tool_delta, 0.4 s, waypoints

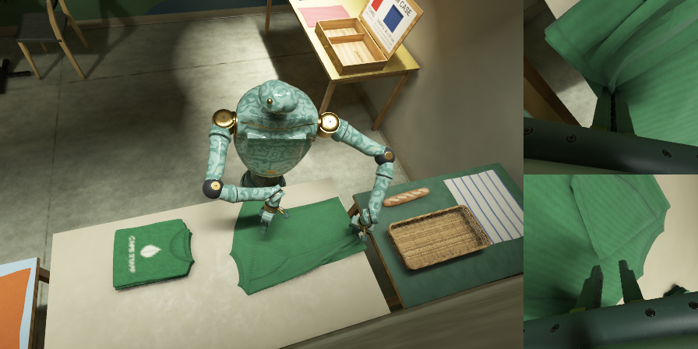R 119 1392 515, -18 82 -54, -31 -57 -76, 24. L 608 1472 549, -1 100 -1, -91 0 42, 3. Base. Camera 2293, 7 86 51, 100 -8 0

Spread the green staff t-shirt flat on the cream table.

R500500500 L511490476500500500499 B500500500
